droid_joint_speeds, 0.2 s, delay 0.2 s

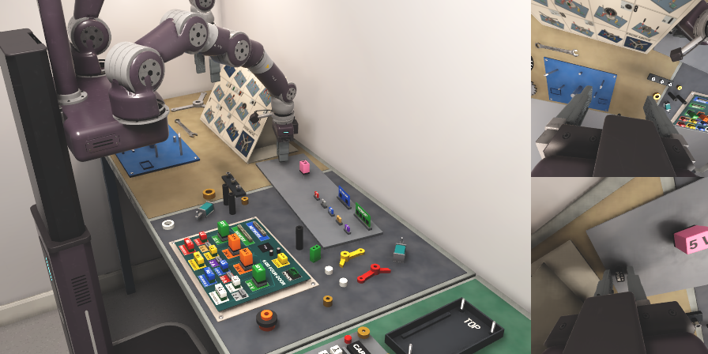R joints -17 71 33 34 7 39 33, 550 -17 34, 3 9 -100, -35 -93 -9, 28. L joints -7 16 16 116 0 32 7, 388 148 289, 0 0 -100, 0 -100 0, 94. Torso joints 914. Base. Camera -301 -1407 846, 43 76 -48, 86 -51 -3

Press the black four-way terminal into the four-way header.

[0.00, -0.01, 0.01, 0.00, 0.01, -0.03, -0.01, 0.70, 0.00, 0.00, 0.00, 0.00, 0.00, 0.00, 0.00, 0.00, 0.000, 0.000, 0.000, 0.00]
